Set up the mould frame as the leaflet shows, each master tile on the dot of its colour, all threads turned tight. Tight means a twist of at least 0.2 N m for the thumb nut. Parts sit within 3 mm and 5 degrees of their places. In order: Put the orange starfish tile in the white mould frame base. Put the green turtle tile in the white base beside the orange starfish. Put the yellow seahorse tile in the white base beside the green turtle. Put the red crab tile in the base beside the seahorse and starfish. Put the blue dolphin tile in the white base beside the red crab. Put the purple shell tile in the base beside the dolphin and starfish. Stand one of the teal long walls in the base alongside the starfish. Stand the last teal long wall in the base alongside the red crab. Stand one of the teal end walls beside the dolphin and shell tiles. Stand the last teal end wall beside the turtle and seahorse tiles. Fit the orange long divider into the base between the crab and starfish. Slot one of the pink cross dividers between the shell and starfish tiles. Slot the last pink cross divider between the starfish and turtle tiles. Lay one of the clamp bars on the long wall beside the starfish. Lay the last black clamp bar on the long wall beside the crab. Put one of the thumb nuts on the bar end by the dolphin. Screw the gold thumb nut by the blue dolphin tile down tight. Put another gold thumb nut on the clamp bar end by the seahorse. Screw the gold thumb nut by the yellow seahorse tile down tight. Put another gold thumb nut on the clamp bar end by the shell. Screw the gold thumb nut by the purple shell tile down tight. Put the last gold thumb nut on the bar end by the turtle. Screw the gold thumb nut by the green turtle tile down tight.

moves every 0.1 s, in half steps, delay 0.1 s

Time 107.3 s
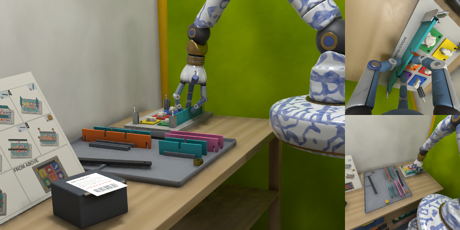C513 R513607711485599501415487550037t500486645i522518645m469521646e566486676

R449448459502466501500i498496501m502497501
R419466436503440499500t500498500i497497500m503497500
R403486420504416500500i497497500m504497500
R394496414504400502500m504497500
R393502411502392505500m504497500
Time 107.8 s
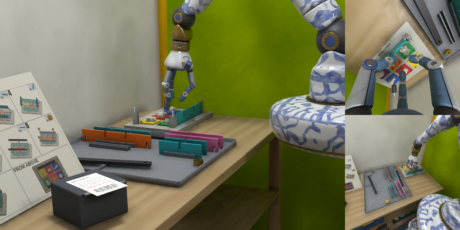C513 R498595699485599497402486513036t500478646i520512646m472516647e564484672

R393502411502392505500m504498500
R392504410502392505500m504498500
R392506413501396507500m504498500
R404518423499418506500m504497500
R419528436498446504500
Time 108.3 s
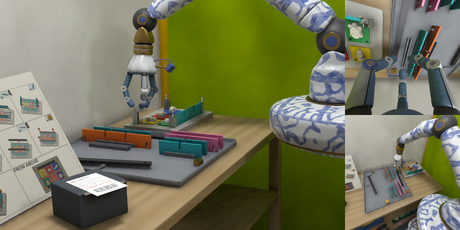C513 R471595675491599487434484426030t500478646i519511646m478513647e549500673

R447534458499474502500m502499500
R470536479
R487528494501500503500
R494518499
R496508500
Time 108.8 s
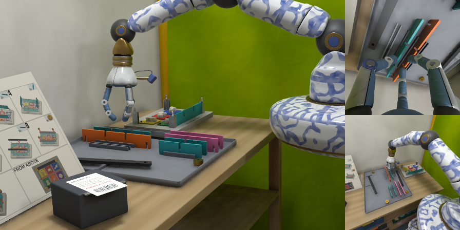C513 R460603665493599484455483412028t500478646i519511646m481511647e539514669

hold
hold
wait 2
R496516498t500496500i503502500m497502500
R495530497
R495540497
